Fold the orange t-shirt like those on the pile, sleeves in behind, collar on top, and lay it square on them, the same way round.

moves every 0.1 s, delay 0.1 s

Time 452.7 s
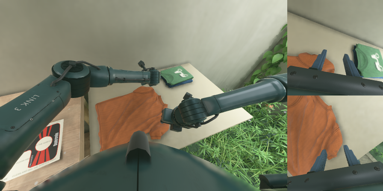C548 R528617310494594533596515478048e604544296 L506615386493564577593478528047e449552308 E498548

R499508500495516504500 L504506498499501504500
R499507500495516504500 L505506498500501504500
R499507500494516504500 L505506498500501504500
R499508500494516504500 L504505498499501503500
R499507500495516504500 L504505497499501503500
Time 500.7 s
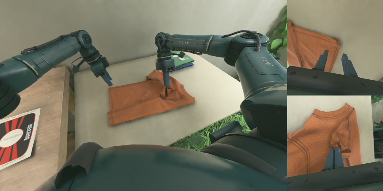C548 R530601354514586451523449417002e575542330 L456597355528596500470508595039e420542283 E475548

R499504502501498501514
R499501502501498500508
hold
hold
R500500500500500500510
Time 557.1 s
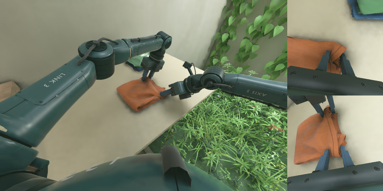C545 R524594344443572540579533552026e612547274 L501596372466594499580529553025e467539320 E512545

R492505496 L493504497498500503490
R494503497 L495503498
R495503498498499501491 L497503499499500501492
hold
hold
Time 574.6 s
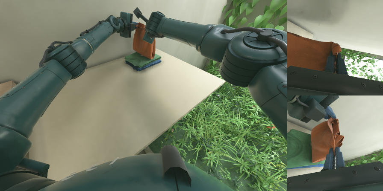C545 R510545413499535594544416532004e550527297 L490545442549519585517402512006e442542323 E512545

hold
hold
R504502500 L504502500
R507505500 L507505499
R508506499 L508506499
R506505499 L505505499
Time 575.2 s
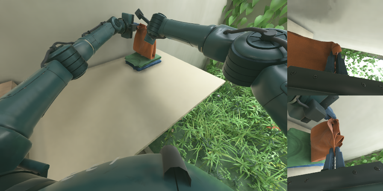C545 R512546413499535594544416532004e551527297 L492546442549519585517402512006e443543323 E512545

R504504498 L504505499
R503505498 L503505499500501500500
R503505499 L502505498
R501505499 L501505498500501499500
R498504498 L498505499500501500500
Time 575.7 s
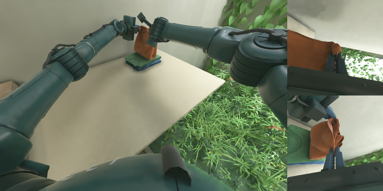C545 R514549412499535594544416532004e555527297 L493549441550519585517402512006e443544323 E512545

R496503498 L496504498499501501500
R493503496499500501500 L493503496498502501500
R490503494 L490502494498502501500
R488503492498501501500 L487503492498502502500
R487503491498501502500 L486504490497502503500
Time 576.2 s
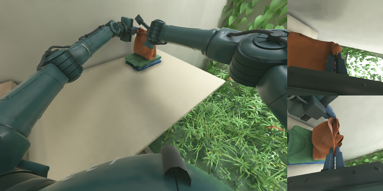C545 R510551409499537593545417533004e554527297 L489551438552523582520403515006e436546323 E512545

R485503490498500502500 L484504490497502503500
R485503491498500502500 L484503490497502503500e477495497
R485503491497500502500 L485504491496502504500
R486505491497501502500 L486504491496502503500
R487506492498501502500 L486506492497502503500
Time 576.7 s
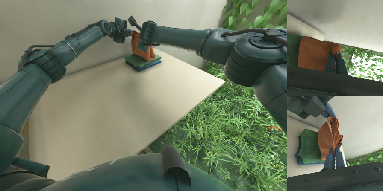C545 R503553405498541591549421537004e552527297 L482554434553531579526406520006e426545321 E512545

R487507492498500502500 L486507492497502504500
R487508492498500502500 L487508492496502504500
R486509492497500502500 L486509492496501504500
R486510492497500502500 L485511492495501504500
R487511492497500502500 L485512492495501504500
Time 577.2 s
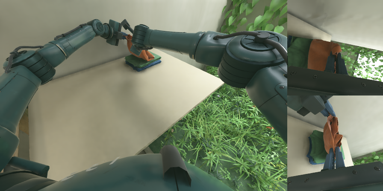C545 R495557401497545589552424540004e549528297 L474558429552540575533409525006e418545319 E512545

R487512492498499502500 L487512492496501504500
R487513492498499502500 L487513492496501504500
R489512493497500502500 L488513493496501504500
R490512495497500502500 L489513494496501504500
R492512495498500502500 L491513495496501503500
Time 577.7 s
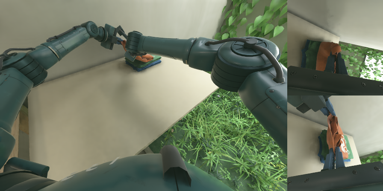C545 R489564397494549587555428544004e546530297 L467565425550550571540414531006e413545317 E512545

R492512495498500502500 L492512495496500503500
R492511495498500501500 L492512495497500503500
R493512496498500501500 L492512495497500503500
R494513496498500501500 L492514496497500503500
R494513496498500502500 L494513496497501503500
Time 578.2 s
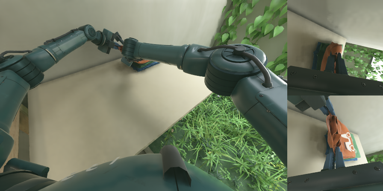C545 R485570395493552585557432546004e544533297 L462572423548556567545418536006e410546315 E512545

R494512496 L494513496497501502500
R494512496498500501500 L494513497498500502500
R494513497498500501500 L494514497498500502500e496501497
R495514497498500501500 L495514497498500502500e497499499
R497514498 L496513498498500502500
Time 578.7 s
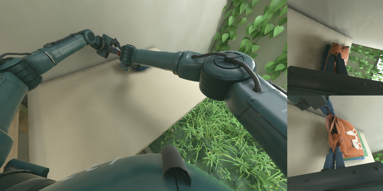C545 R482577393492554584558434548004e542536297 L459578421546561565548422539006e409547315 E512545

R497512498499500501500 L498513498498500502500
R498508499 L498509499
hold
L500500500
hold
R500500500500500500514 L500500500500500500506
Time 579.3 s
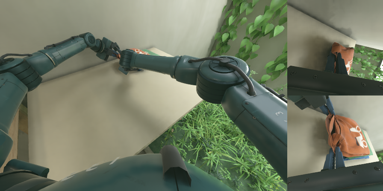C545 R481581392492555583559435549004e540539297 L458583420545563564550423541006e408548314 E512545

R500500500500500500507
hold
hold
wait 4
L500500499
hold
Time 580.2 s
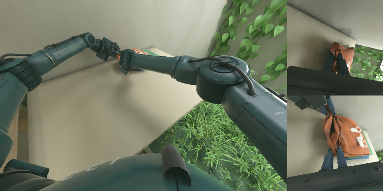C545 R481581392492555583559435549012e540539297 L458583420545563564550423541012e408548314 E512545

hold
hold
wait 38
R500500499500500500512 L500500500500500500512
R499500499 L499500500
R499500499500501500524 L499500499500500500522
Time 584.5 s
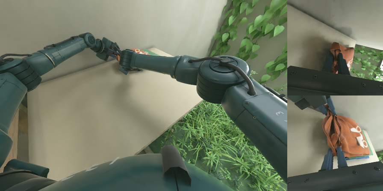C545 R481581392492555583559435549017e541539297 L458583420545563564550423541019e408548314 E512545

R498500499 L498500499
R498500498500500500507 L498500499500500500506
R498500497 L497500498
R497500495e500496500 L496500496
R495500492e500492499 L493500494
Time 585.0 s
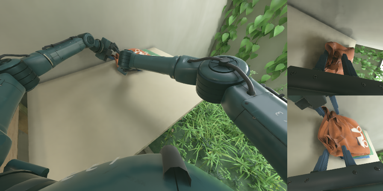C545 R479581390492555583559435548037e540539297 L456583419545563564550423541038e406548313 E512545

R494499489500500500503e502495500 L491500492500500500503
R494499486e503496501 L490499491
R495499485 L490499491
R495499485 L489500490
R496499485499500500504 L489499489500500500503
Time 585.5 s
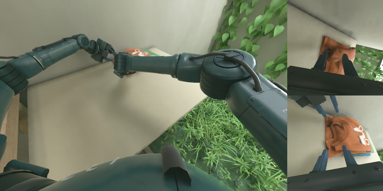C545 R476580383492555583559435548040e542535297 L451583414545563564550423541041e399548309 E512545

R497499486 L489499489
R500498487 L490499490
R501497487499500502500 L491498491499500501500
R503495488498500504500 L492496490499500502500
R504491487497499505500 L493492490499500503500
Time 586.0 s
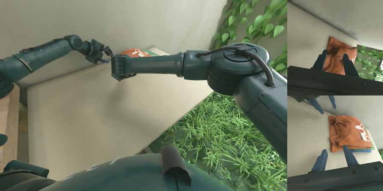C545 R476579377491556583560437549044e545533297 L446582409544564563550424541044e394547305 E512545

R505488486496499505500 L493489490499500503500
R507486486497500505500 L493487490498499503500
R508485486497500505500 L493486489498499503500
R508482485497500505500 L493483489
R509482486497500505500 L494484489499500502500
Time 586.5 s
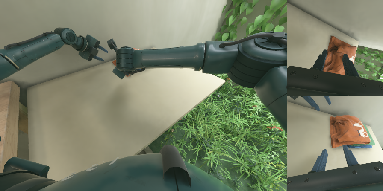C545 R479572369485559579566446553044e555528297 L442575403540567562554428544044e390544301 E512545

R506489491 L496490493
hold
L500500501
hold
R500500500 L501499499
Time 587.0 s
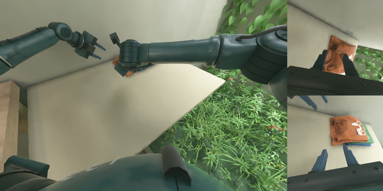C545 R481568366482560578567449554044e560525297 L441571401539568562555429544044e388542299 E512545

R502495502499500502500 L502498493500500501500
R505490505497500504500 L504496488
R507488507497501504500 L506494484499500501500
R507488507498501504503 L507494482499500501500
R507489507498501504500 L507494480499500502500
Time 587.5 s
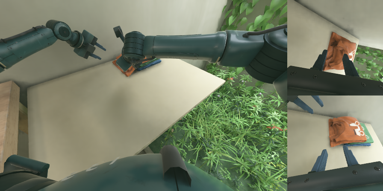C545 R483564368480562576570455555044e562525296 L443569396538569561556430545044e386541297 E512545

R507490507497501504500 L508494479498501502500e494494491
R507491508497501504500 L508493478498501502500e493493491
R507492508498501504500 L508492476
R508495508498500503500 L509492475499500502500
R508497509498500503500 L509492475498500502500
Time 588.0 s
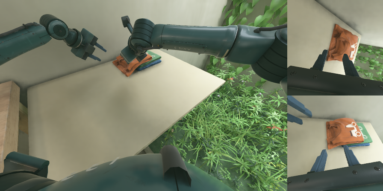C545 R487560372476563574574463556047e566524296 L447566384536572560558433546044e382539293 E512545

R508499510497501504503 L509492475498501502500
R507500510497500504504 L509492475499501502500
R508499511497500504500 L509492474499500502500
R508499511498500504500 L509491474498500502500
R508500512498500504500 L509491475
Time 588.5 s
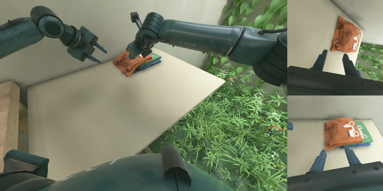C545 R491559377472565570576471558051e568526296 L452561370533574558561436547044e379538289 E512545

R508501513497500504504 L510492475498501501500
R507500514497500505500 L509493476498501502500
R507500514498500504500 L508493476
R508500515498500504500 L508493477499500502500
R508499516497500504503 L508493478498500502500
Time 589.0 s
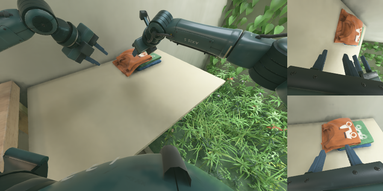C545 R495559384466566567578480559055e569530296 L456557356531577556563439548044e378536287 E512545

R508500517497500504500 L508493480
R508501517498500504500 L507494482499501501500
R508500517498501504500 L506494483499501502500
R508499517498501504500 L506495485e501492500
R505500511498500502500 L503498491e500496499
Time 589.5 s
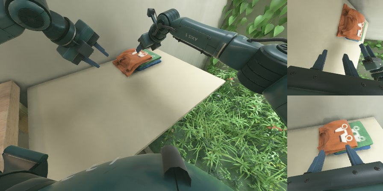C545 R500559393461567564580490559058e565533298 L460553346529579554565442549044e379534288 E512545

L501499497e500500500
Le501500501
hold
R501500500
R501500500
R502500500 B500500501
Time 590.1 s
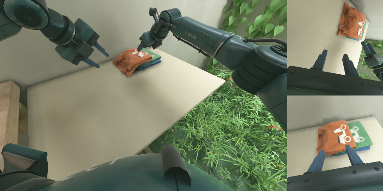C545 R501559395460567563580491560058e562534298 L460553345529579554566442549044e379533287 E512545

R502500500 B500500502
R503500500500501500500 B500500503
R505500500 B500500504
R506500500500501500500 B500500505
R507500500500501500500 B500500505
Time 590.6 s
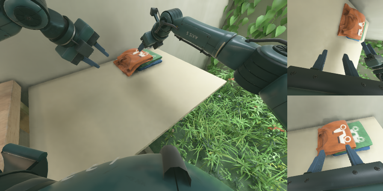C545 R503559395461567563580491559058e564534298 L460553345529579554566442549044e379533287 E512545

R507500499500501500500 B500500506
R508500499500501500500 B500500507
R509500500500502500500 B500500508
R510500500500502500500 B500500508
R511500500500502500500 B500500509
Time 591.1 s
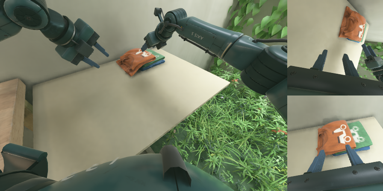C545 R506559395462567564582491557058e567534297 L460553345529579554566442549044e379533287 E512545

R513500499500502500500 B500500510
R513500499500502500500 B500500510
R514500499500502500500 B500500511
R514500499500502500500 B500500512
R515500498500503500500 B500500513
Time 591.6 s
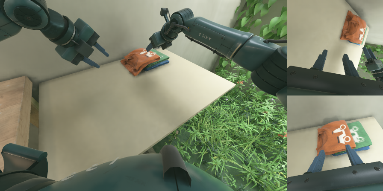C545 R513559394465567566584491554058e573534296 L460553345529579554566442549044e379533287 E512545

R516500498500503500500 B500500514
R518500498500503500500 B500500514
R518501498500503500500 B500500515
R519501498500503500500 B500500516
R519500497500503500500 B500500516
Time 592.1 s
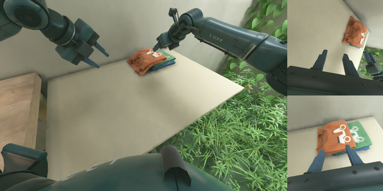C545 R522559393469567568587491549058e580533294 L460553345529579554566442549044e379533287 E512545

R520500496500503500500e516496493 B500500516
R521500496500503500500 B500500517
R521500496499504500500 B500500518
R522499496499504500500 B500500519
R523499495500503500500 B500500519
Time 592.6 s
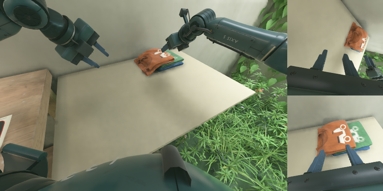C545 R533559391473567569590491543058e588532291 L460552345529579554566442549044e379533287 E512545

R523500495500504500500 B500500520
R523501494500504500500 B500500520
R524500494500504500500 B500500521
R525500493500504500500 B500500521
R525500492500504500500 B500500522
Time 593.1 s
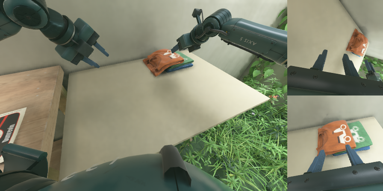C545 R546559388478567571593491537058e597532286 L460552345529579554566442549044e379533287 E512545

R525500492500504500500 B500500522
R526500492500505500500 B500500522
R526500491500505500500 B500500523
R526501490500505500500 B500500523
R526500489499505500500 B500500523
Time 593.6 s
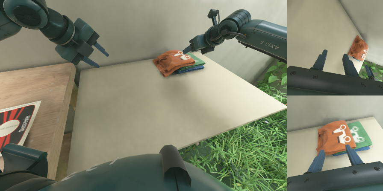C545 R560559383484566573595491529058e606532279 L460552345529579554566442549044e379533287 E512545

R527500489499504500500e515497485 B500500524
R527500489500504500500e515496484 B500500525
R527500488500505500500 B500500524
R526500487500505500500 B500500524
R526500486500505500500 B500500525
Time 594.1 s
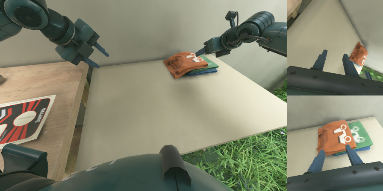C545 R574559377491567574598491520058e614532271 L460553345529579554566442549044e379533287 E512545

R527500486500505500500 B500500525
R527500486500505500500 B500500525
R526500485500505500500 B500500525
R526500484500505500500 B500500526
R526500484500505500500 B500500526
